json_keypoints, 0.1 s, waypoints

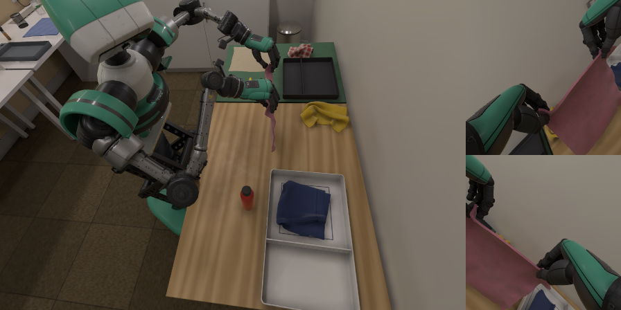R 511 -4 326, 37 10 -92, 89 24 39, 0, tips 14 39 126, 22 51 126, 3 51 126, -13 47 122, -27 49 110. L 500 197 319, 36 -10 -93, -89 26 -38, 0, tips 15 -42 123, 22 -56 125, 4 -55 124, -13 -51 122, -27 -53 109. Base. Camera 532 -582 876, -17 55 -82, 98 15 -10
{"right": {"points": [466.2, -16.6, 436.6, 502.3, -6.6, 322.2, 520.1, -1.8, 330.0], "thumb": [14.2, 38.9, 125.9], "index": [22.3, 51.0, 125.9], "middle": [3.1, 50.7, 125.8], "ring": [-12.6, 47.0, 121.8], "little": [-27.4, 48.7, 109.5]}, "left": {"points": [456.6, 209.8, 429.9, 491.1, 199.9, 314.9, 508.9, 194.7, 322.5], "thumb": [15.1, -41.9, 122.8], "index": [21.5, -56.2, 125.1], "middle": [3.9, -54.5, 124.5], "ring": [-12.5, -50.7, 121.9], "little": [-27.2, -52.6, 109.2]}, "base": [0.0, 0.0, 0.000]}

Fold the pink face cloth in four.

{"right": {"points": [452.4, -14.2, 438.6, 482.9, -5.5, 322.4, 501.0, -0.4, 329.3], "thumb": [16.5, 58.4, 119.0], "index": [20.2, 40.9, 121.9], "middle": [3.9, 45.7, 123.3], "ring": [-12.6, 46.9, 121.8]}, "left": {"points": [444.0, 209.7, 427.1, 471.5, 201.5, 310.1, 489.8, 196.0, 316.5], "thumb": [16.8, -50.4, 119.3], "index": [21.0, -49.8, 123.1], "middle": [4.1, -52.1, 123.4]}, "base": [0.2, -0.2, 0.000]}
